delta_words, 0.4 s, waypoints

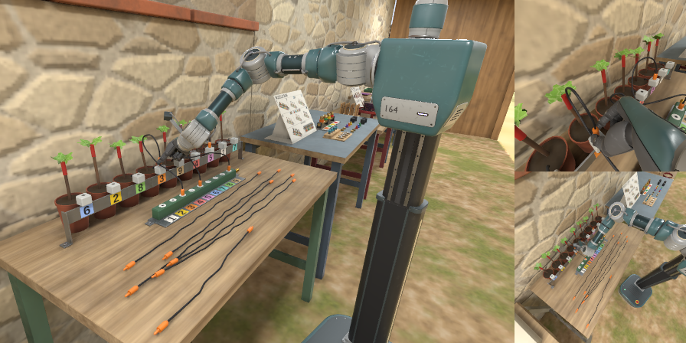R -330 402 1083, -68 73 -1, -1 0 100, 1, tips 16 35 124, 16 58 127, 6 45 63, -10 43 57, -22 42 51. Base. Camera 558, 2 37 93, 100 -6 0

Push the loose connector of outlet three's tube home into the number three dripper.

R down 1 tipaway 0 close 1t500515495i502484494m500500500r500500499l500500500 B500500500
